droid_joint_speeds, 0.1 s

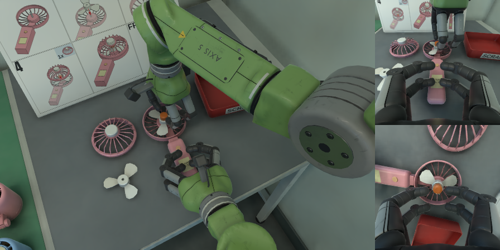R joints -6 8 20 62 145 109 155, 518 -152 34, 0 1 -100, 100 -7 0, 27, tips 18 -22 130, 18 21 131, -18 21 131, -18 -22 131. L joints -65 -21 25 65 93 51 -10, 408 -102 44, 86 -26 -44, -29 -96 0, 8, tips 18 12 130, 18 -12 131, -18 -12 131, -18 12 130. Torso joints 835. Base. Camera 187 67 604, 41 -34 -85, -64 -77 -1

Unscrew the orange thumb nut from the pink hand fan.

[-0.01, 0.05, -0.06, -0.05, 0.05, -0.10, 0.06, 0.84, 0.000, 0.030, 0.000, 0.000, -0.030, 0.000, 0.000, -0.030, 0.000, 0.000, 0.030, 0.000, 0.00, 0.00, 0.00, 0.00, 0.00, 0.00, 0.00, 0.94, 0.000, 0.000, 0.000, 0.000, 0.000, 0.000, 0.000, 0.000, 0.000, 0.000, 0.000, 0.000, 0.000, 0.000, 0.000, 0.00]
